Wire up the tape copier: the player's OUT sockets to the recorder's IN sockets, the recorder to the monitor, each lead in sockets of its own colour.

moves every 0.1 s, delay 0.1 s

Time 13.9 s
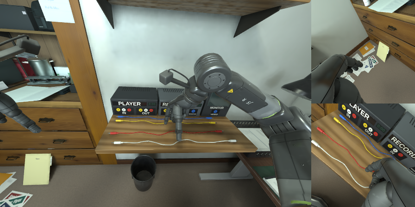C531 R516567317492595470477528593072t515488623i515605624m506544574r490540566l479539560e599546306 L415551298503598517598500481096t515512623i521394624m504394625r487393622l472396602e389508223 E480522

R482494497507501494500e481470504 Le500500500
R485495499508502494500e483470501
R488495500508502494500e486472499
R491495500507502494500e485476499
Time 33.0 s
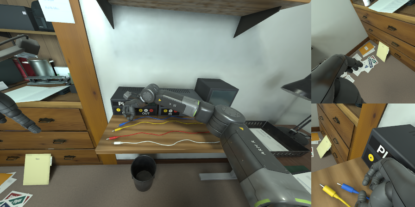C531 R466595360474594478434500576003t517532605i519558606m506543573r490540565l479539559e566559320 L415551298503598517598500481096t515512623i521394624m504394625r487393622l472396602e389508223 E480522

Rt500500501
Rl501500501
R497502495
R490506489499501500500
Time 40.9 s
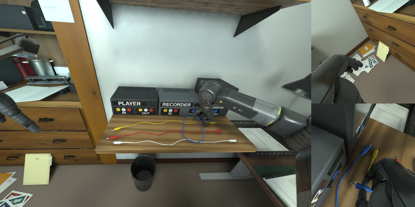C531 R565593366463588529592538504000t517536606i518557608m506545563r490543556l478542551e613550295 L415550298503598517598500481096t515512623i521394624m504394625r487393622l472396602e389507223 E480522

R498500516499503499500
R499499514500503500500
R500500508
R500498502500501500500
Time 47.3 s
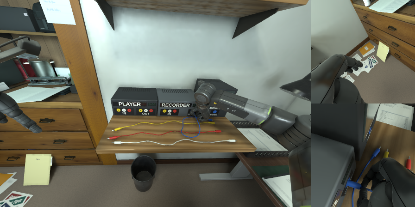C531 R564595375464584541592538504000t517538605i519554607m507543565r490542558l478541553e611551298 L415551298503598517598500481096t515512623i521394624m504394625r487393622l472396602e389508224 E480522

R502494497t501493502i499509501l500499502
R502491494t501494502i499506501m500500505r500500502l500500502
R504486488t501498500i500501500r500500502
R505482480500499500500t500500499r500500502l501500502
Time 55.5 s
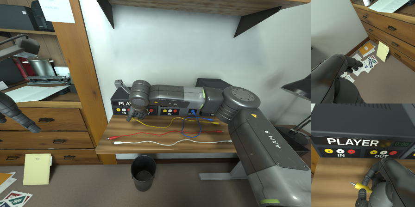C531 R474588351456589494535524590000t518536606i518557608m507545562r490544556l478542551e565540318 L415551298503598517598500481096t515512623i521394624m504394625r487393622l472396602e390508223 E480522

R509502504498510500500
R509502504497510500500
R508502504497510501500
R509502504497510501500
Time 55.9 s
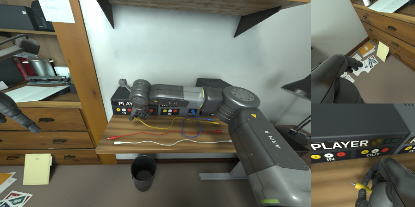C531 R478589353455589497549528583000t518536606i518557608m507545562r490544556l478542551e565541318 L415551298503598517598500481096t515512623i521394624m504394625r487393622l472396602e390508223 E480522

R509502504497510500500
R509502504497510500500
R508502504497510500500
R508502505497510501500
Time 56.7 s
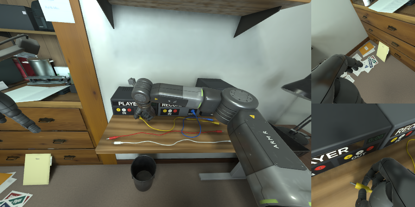C531 R484591357453588502569535564000t518536606i518557608m507545562r490544556l478542551e565542318 L415551298503598517598500481096t515512623i521394624m504394625r487393622l472396602e390508223 E480522

R508502504498509501500
R507501503498508501500
R505500501498505500500
hold
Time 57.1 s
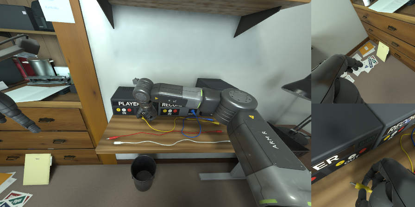C531 R487592359453588506576537553000t518536606i518557608m507545562r490544556l478542551e565542318 L415551298503598517598500481096t515512623i521394624m504394625r487393622l472396602e390508223 E480522

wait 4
R501499500
hold
hold
hold
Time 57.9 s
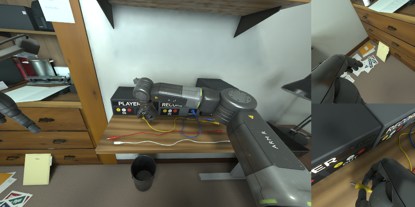C531 R488592360453588506577537552000t518536606i518557608m507545562r490544556l478542551e565542318 L415551298503598517598500481096t515512623i521394624m504394625r487393622l472396602e390508223 E480522

R500499500501505501500
R499499502501509501500
R497499503502513501500
R496499504502515501500
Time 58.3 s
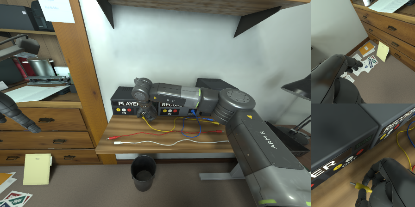C531 R487592361453588510581538545000t518536606i518557608m507545562r490544556l478542551e564542318 L415551298503598517598500481096t515512623i521394624m504394625r487393622l472396602e389508223 E480522

R496500504502517501500
R496500505501517501500
R496500506501517500500
R495501507500516500500
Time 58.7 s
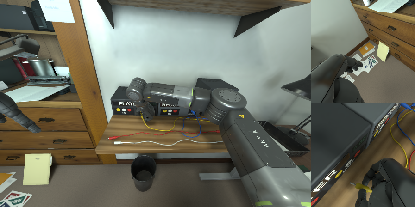C531 R486593363456587523589538526000t518536606i518557608m507545562r490544556l478542551e558543319 L415551298503598517598500481096t515512623i521394624m504394625r487393622l472396602e390508223 E480522

R495501508500515500500
R496501508500513500500
R497500506500511500500
R498500505500509500500
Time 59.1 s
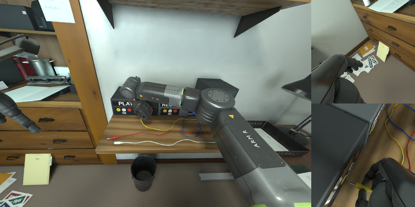C531 R484594367462587531592537508000t518536606i518557608m507545562r490544556l478542551e550543319 L415551298503598517598500481096t515512623i521394624m504394625r487393622l472396602e390508223 E480522

R499499503501506500500
hold
hold
hold
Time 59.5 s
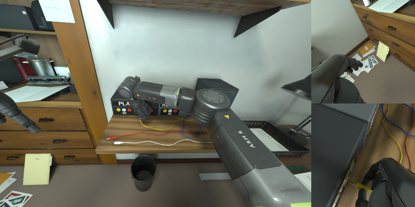C531 R483594368465587534593537501000t518536606i518557608m507545562r490544556l478542551e546544318 L415551298504598517598500481096t515512623i521394624m504394625r487393622l472396602e390507222 E480522

R501498502499500501500
R501498504
R500499506
R500499507
R501499507
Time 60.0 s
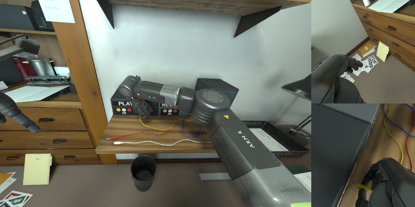C531 R483594370464587533592538501000t518536606i518557608m507545562r490544556l478542551e545544318 L415551298504598517598500481096t515512623i521394624m504394625r487393622l472396602e390508222 E480522

R502499507
Ri502492495
R501499504500501500500t502509496i502490494
Rt502511495i502489493
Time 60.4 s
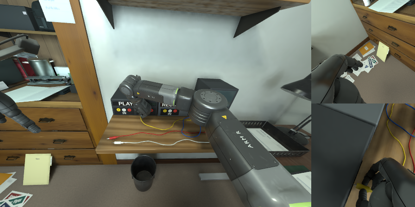C531 R483593373464587533592538501000t517536606i518557608m507545562r490544556l478542551e544544319 L415551298504598517598500481096t515512623i521394624m504394625r487393622l472396602e390508223 E480522

R501499501t503513494i503488492
Rt503514493i503486491
Rt501507497i501493496
Rt500499500i500499500
Ri500501500
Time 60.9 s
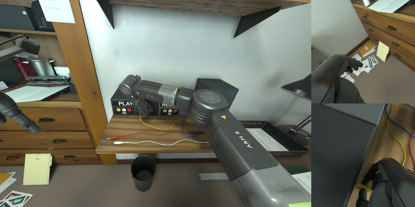C531 R483594373464587533593538500000t517536606i518557607m507545562r490544556l478542551e544544318 L415551298504598517598500481096t515512623i521394624m504394625r487393622l472396602e390508223 E480522

Rt500498500i500501500
Rt501498500i500502500
hold
R501499496501499500500t500498500
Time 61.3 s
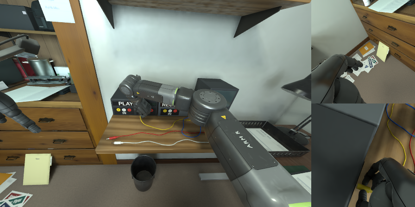C531 R483594373464587533593538500003t517534606i518559608m507545562r490544556l478542551e544544318 L415551298504598517598500481096t515512623i521394624m504394625r487393622l472396602e390508223 E480522

R501499491504499500500t500499500i500502500m500499503r500498502l500499502
R501499487506500500500m500498507r500499503l500499503
R502500486506500500500m500498507r500498507l501498506
R502500489504500501500m499499507l500500504
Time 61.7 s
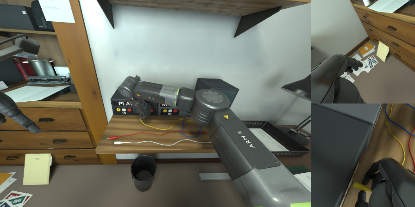C531 R483594370464585538593538503005t517532606i518561608m507543567r490542559l478541553e547544319 L415551298504598517598500481096t515512623i521394624m504394625r487393622l472396602e390507222 E480522

R502499494m499500505r500500504l500500502
Rr500500502l500500502
R500499499t500500501r500500502
Rt500504501i500495500m500501501r500499502l501499503
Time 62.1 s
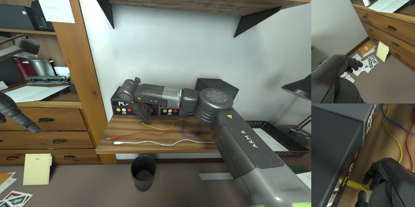C531 R483594368463584540592538504005t517532606i518562608m506543573r490541564l478540557e549543319 L415551298504598517598500481096t515512623i521394624m504394625r487393622l472396602e390508223 E480522

Rt500505500r500499502
Ri500495500
Ri501495500
Ri501495500
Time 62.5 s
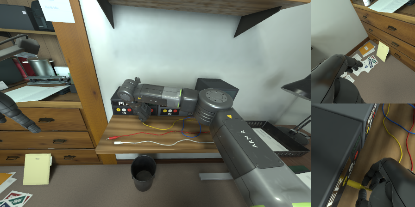C531 R483594368463584540592538504000t517536606i518557608m506544574r490540566l479539559e549543319 L415551298504598517598500481096t515512623i521394624m504394625r487393622l472396602e390508223 E480522

Rt500501500i500499499
Rt501505497i501493496m500500499r500500499l500500499
Rt502512493i503486491m500500497r500500497l500500497
Rt503518488i504481487l501500497
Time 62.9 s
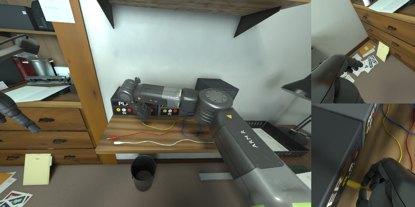C531 R483594368463584540592538504000t517537606i519555608m506544574r490540566l479539559e549543319 L415551298504598517598500481096t515512623i521394624m504394625r487393622l472396602e390508223 E480522

Rm500500497r500500497
R501499501t502516490i504484489m500500497r500500497l501501498
R502499505t502512493i503487492m500500497r500500497l500500498
R503500508501501500500t501509495i502490494m500500497r500500497l500500498
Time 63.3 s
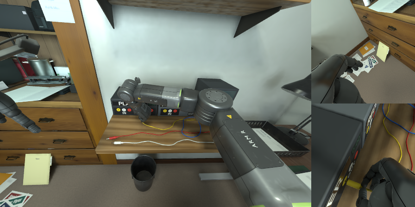C531 R483594368463584540592538504000t518538606i519553608m506544570r490540562l479539556e549544319 L415551298504598517598500481096t515512623i521394624m504394625r487393622l472396602e390508223 E480522

R503500511t502511494i503488493m500500497r500500497l500500498
R504500514t502513492i503486491m500500497l500501498
R505500517t503515491i504485490m500500497r500501497l500501498
R504501515t503517490i504483489
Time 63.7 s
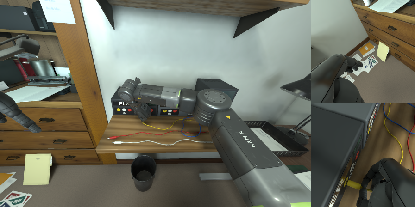C531 R484594371464584541592538504000t517538606i519553608m506544565r490540559l479540553e548544320 L415551298504598517598500482096t515512623i521394624m504394625r487393622l472396602e390508224 E480522

R504500513501502500500t503518488i504482487m500501498l500501499
R505500512r499501499l500501499
hold
Rr500502499
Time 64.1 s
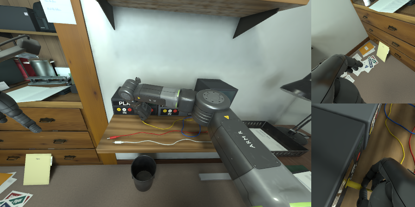C531 R484594372464584541593538504000t516538606i519553608m506545563r490541557l478541551e547545320 L415551298504598517598500482096t515512623i521394624m504394625r487393622l472396602e390508224 E480522

hold
hold
R504500509
R504499506500500501500t503515491i503486490m500500501r499500501l500500501
R503499503t502506496i501496496m500498504r500497503
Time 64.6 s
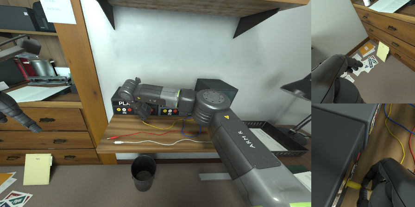C531 R483594372464584541593538503000t516537606i519553608m506545563r490543556l478541551e547544320 L415551298504598517598500482096t515512623i521394624m504394625r487393622l472396602e390508224 E480522

R502498500t501497501i499506500m500497507r500498505l501498504
R503495498t501495501i499509500m500499506r500498508l501498507
R504492496500500500500t501494502i499510501m500500504
R506489491t501496501i499505501m500500502r500500504
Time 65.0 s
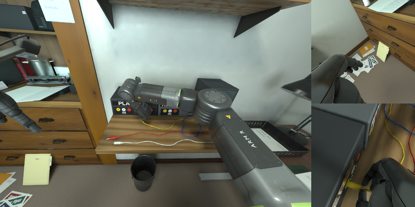C531 R484593370464584541592538504002t517534606i518559607m506543570r490540563l479539557e548544319 L415551298504598517598500481096t515512623i521394624m504394625r487393622l472396602e390507223 E480522

R506486486500499500500m500500502r500500502l500500502
R507483481500497499500t500501499i500499500m500501504
R505482478501493498500m500500502e513486497
R501486479502488497500m500501502
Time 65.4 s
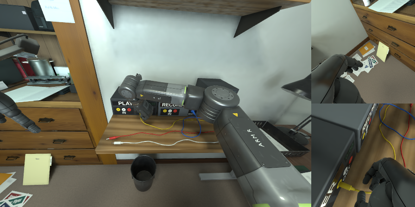C531 R486587363463584540592537508006t518532606i518562608m506543574r490540566l479539560e553539318 L415551298504598517598500481096t515512623i521394624m504394625r487393622l472396602e390507222 E480522

R497491482502484496500
R495494484503482496500
R495493485503481496500
R495494485503481496500
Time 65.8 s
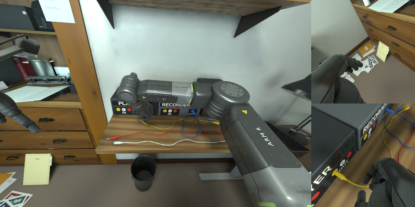C531 R484584357459585534590532529006t518532606i518562608m506543574r490540566l479539560e556537317 L415551298504598517598500481096t515512623i521394624m504394625r487393622l472396602e390508223 E480522

R495494484503481496500
R494496484503481496500
R494496485503481496500
R495497485503481496500
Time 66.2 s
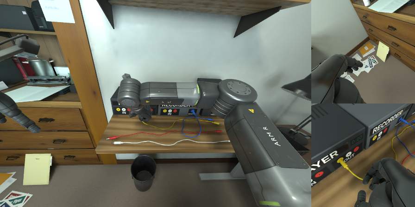C531 R481583350456586525579524556006t518532606i518562608m506543574r490540566l479539560e560534317 L415551298504598517598500481096t515512623i521394624m504394625r487393622l472396602e390508223 E480522

R495498485503481496500
R495499485503482496500
R494499485503482496500
R494499484503481496500
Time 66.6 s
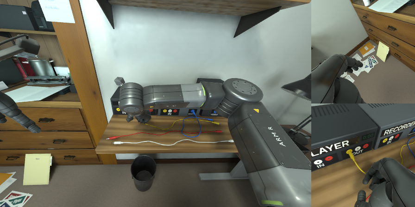C531 R479582344455588518565518574006t518532606i518562608m506543574r490540566l479539560e562534316 L415551298504598517598500481096t515512623i521394624m504394625r487393622l472396602e390508223 E480522

R494499484503481496500
R494500484503481496500
R494502485503481496500
R494505485503481496500
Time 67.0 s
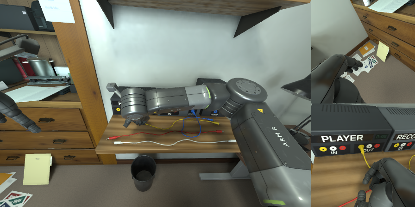C531 R476583338457590510544511589006t518532606i518562608m506543574r490540566l479539560e564533316 L415551298504598517598500481096t515512623i521394624m504394625r487393622l472396602e390508223 E480522

R495509485503481496500
R494512484503482496500e502501500
R494514484503482496500
R494515485503482496500
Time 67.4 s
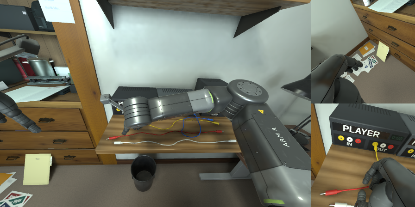C531 R473588331461592502516504599006t518532606i518562608m506543574r490540566l479539560e565534316 L415551298504598517598500481096t515512623i521394624m504394625r487393622l472396602e389508223 E480522

R495517486503483496500
R496514489502486497500
R497509491501490498500
R499504495501495499500
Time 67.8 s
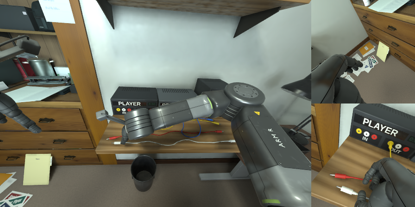C531 R471594326466594497496501600006t518532606i518562608m506543574r490540566l479539560e566537317 L415551298504598517598500481096t515512623i521394624m504394625r487393622l472396602e390508223 E480522

hold
hold
hold
R491504499
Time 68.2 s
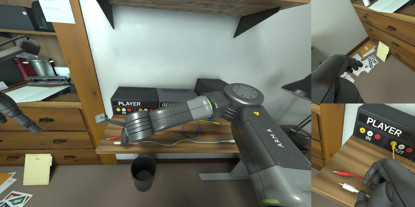C531 R471595326466594498494500600006t518532606i518562608m506543574r490540566l479539560e566537317 L415551298503598517598500481096t515512623i521394624m504394625r487393622l472396602e390508223 E480522

R483510499500499501500
R483515499
R489515499
R495514499
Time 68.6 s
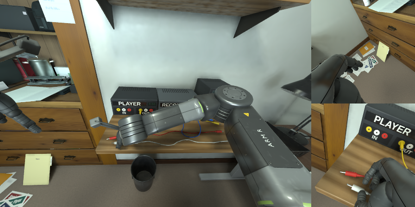C531 R465599326466594497493501600006t518532606i518562608m506543574r490540566l479539560e561540318 L415551298504598517598500481096t515512623i521394624m504394625r487393622l472396602e390508223 E480522

R499511499
R501506499
hold
hold
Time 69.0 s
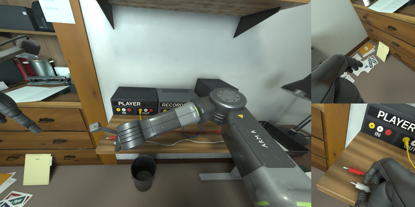C531 R464603326465594498493500600005t518532606i518562608m506543574r490540566l479539560e558542319 L415551298503598517598500481096t515512623i521394624m504394625r487393622l472396602e389508223 E480522

Rt500502500i500497500
Rt500504500i501495500
hold
Ri500495500
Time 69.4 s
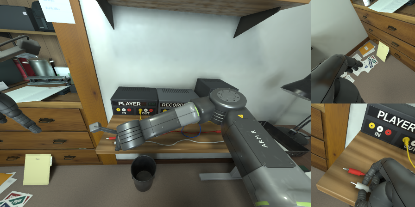C531 R464603326465594498493500600002t518535606i519559608m506543574r490540566l479539560e558542319 L415551298504598517598500481096t515512623i521394624m504394625r487393622l472396602e389508223 E480522

Rt500500499i500498499
Rt500504497i501495497m500500497r500501498l500500498
Rt501509496i502492496r500500497l501500497
Ri502492496m500500497r500500497
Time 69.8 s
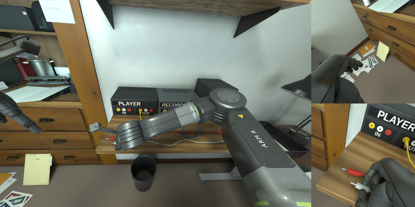C531 R464603326465594498493500600000t518535605i519557607m506544573r490540565l478539559e558542319 L415551298504598517598500481096t515512623i521394624m504394625r487393622l472396602e390508223 E480522

Ri501492496m500500497r500500497l501501497
Rm500500497r500500497
Rm500500497r500500497l500500498
Rm500500497r500500497l500500498
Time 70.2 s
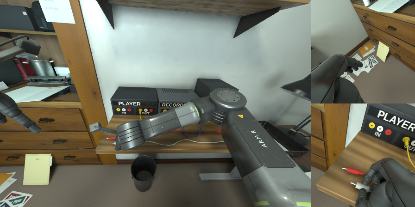C531 R464603326465594497493500600000t518536605i519557607m506544569r490540561l479540555e558543319 L415551298504598517598500481096t515512623i521394624m504394625r487393622l472396602e390508223 E480522

hold
Rt501508496m500500497r500501497l500501498
R501498499t501512493i502488493m500500497l500501498
R501494499t502515492i503485492
R501486499500502500500t501513493i500486493m500501498r500501499l500501499
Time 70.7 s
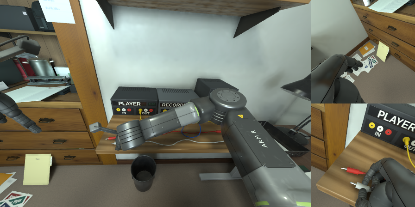C531 R464603325466594497493500600000t517536605i523557607m507544564r490541557l479541552e559542319 L415551298504598517598500481096t515512623i521394624m504394625r487393622l472396602e390508223 E480522

R502478498499504501500t502509496i497492496l500501499
R504477500497507501500t502506497i499494497m500501499r499501499
R509480506496511502500r499501499
R513485513495515502500
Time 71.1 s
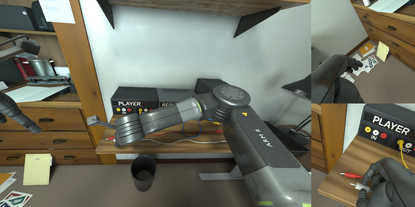C531 R465595326464593497501503600000t517536606i519557608m506545563r490542556l478542551e559538318 L415551298504598517598500481096t515512623i521394624m504394625r487393622l472396602e390508223 E480522

R517488518494517502500r500501499
R518489521494518502500
R519490521494518503500
R518490520494518503500e508496498
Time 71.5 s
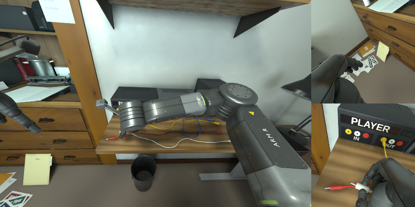C531 R472591333461592499524511596000t517536606i519557608m506545563r490543556l478542551e563537317 L415551298504598517598500481096t515512623i521394624m504394625r487393622l472396602e390508223 E480522

R519491521494518502500
R517494519495517502500
R515496516496514502500
R513498514496512502500
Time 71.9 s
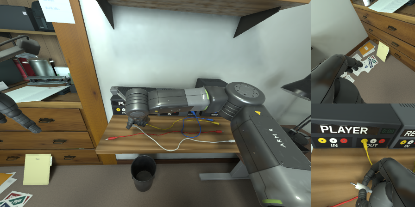C531 R478588342458591502546520586000t517536606i519557608m506545563r490543555l478542551e566537317 L415551298504598517598500481096t515512623i521394624m504394625r487393622l472396602e389508223 E480522

R512499512496511501500
R511501511497510501500
R510501511497510501500t500507496
R511502511497510502500
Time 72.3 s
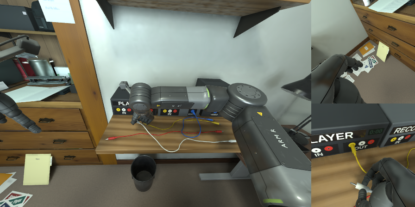C531 R483588347456590504558525577000t517536606i519557608m506545563r490543555l478542551e567538317 L415551298504598517598500481096t515512623i521394624m504394625r487393622l472396602e389508223 E480522

R511502511497510502500
R511503511497509501500
R511502511497509501500
R511503511497510501500
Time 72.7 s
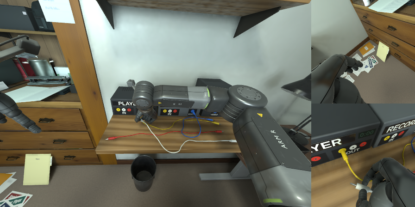C531 R487590352455589505568530567000t517536606i519557608m506545563r490543555l478542551e569539317 L415551298503598517598500481096t515512623i521394624m504394625r487393622l472396602e389508223 E480522

R511503511497510502500
R511503511497510502500
R511503511497509501500
R510502510497509501500
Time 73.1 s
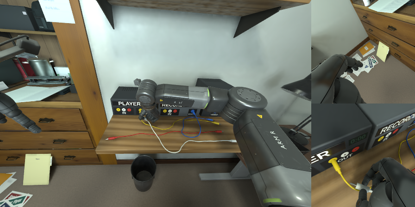C531 R491591356454588508575534557000t517536606i519557608m506545563r490543555l478542551e570540317 L415551298503598517598500481096t515512623i521394624m504394625r487393622l472396602e389508223 E480522

R509502509497508501500
R507501507498506501500
hold
R502499500500501500500
